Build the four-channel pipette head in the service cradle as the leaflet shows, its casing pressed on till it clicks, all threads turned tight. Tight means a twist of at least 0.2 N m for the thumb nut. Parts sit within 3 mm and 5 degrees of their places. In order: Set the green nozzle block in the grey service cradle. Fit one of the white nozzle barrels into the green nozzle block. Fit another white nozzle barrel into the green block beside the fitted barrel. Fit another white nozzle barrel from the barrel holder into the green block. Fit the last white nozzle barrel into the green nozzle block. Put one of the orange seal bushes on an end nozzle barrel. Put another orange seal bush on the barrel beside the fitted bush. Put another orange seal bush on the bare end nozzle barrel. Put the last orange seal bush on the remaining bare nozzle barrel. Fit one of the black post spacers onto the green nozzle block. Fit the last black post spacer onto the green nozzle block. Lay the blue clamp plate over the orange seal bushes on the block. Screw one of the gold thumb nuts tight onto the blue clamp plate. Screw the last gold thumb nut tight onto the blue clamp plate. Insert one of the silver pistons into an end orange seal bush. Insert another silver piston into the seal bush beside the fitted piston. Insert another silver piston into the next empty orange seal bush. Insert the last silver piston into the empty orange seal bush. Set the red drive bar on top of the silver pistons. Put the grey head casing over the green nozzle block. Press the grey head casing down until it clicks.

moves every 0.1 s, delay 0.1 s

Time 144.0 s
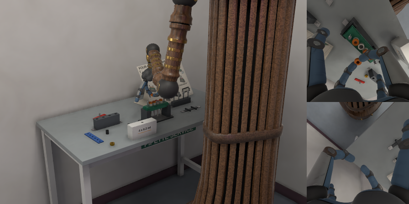C520 R622686820501600500439500579032t500475663i646500657m500526663r354500657e635647722 L500691784499600500562501421016t500518662i615500677m500482662r381500676e514645683

L510515496
L503510498
hold
hold
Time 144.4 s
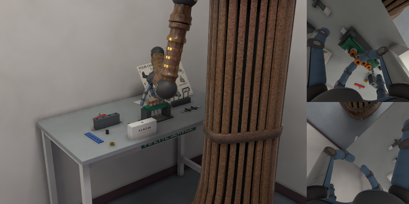C520 R622686820501600500439500579032t500475663i646500657m500526663r354500657e635647722 L504696783500600500561500421016t500518662i615500677m500482662r381500676e513645681

hold
hold
L501500499
L501502498
L500503497
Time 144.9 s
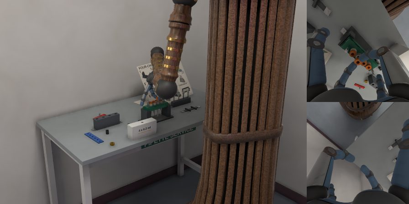C520 R622686820501600500439500579032t500475663i646500657m500526663r354500657e635647722 L504696783500600500561500421016t500518662i615500677m500482662r381500676e513645681

L500504498
L501505499
L501505499
L501505499
